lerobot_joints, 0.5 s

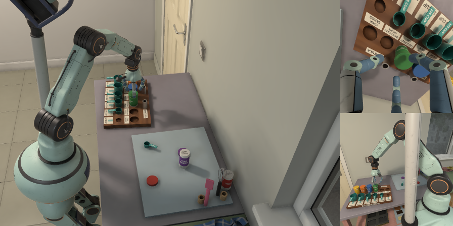R joints -46 31 96 -5 48 -36, 361 380 139, 1 0 -100, 8 100 1, 62, tips 0 -39 146, 34 19 146, -34 20 147. Torso joints 308. Base. Camera 223 -1117 1344, 17 72 -67, 98 -19 4
{"j1.pos": -46.1, "j2.pos": 31.4, "j3.pos": 96.5, "j4.pos": -5.2, "j5.pos": 48.1, "j6.pos": -35.8, "grip.pos": 43, "thumb_x.pos": 0.0, "thumb_y.pos": -38.7, "thumb_z.pos": 146.4, "index_x.pos": 33.5, "index_y.pos": 19.0, "index_z.pos": 146.4, "middle_x.pos": -33.7, "middle_y.pos": 19.7, "middle_z.pos": 146.6, "t1.pos": 308.3, "forward.pos": 0.0, "left.pos": 0.0, "turn_left.pos": 0.0}

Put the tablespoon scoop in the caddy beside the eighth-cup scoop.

{"j1.pos": -35.0, "j2.pos": 23.8, "j3.pos": 111.5, "j4.pos": -4.9, "j5.pos": 40.3, "j6.pos": -46.9, "grip.pos": 31, "thumb_x.pos": 0.0, "thumb_y.pos": -29.9, "thumb_z.pos": 146.2, "index_x.pos": 24.7, "index_y.pos": 14.7, "index_z.pos": 146.4, "middle_x.pos": -25.1, "middle_y.pos": 14.3, "middle_z.pos": 146.7, "t1.pos": 308.3, "forward.pos": 0.2, "left.pos": -0.3, "turn_left.pos": 0.0}
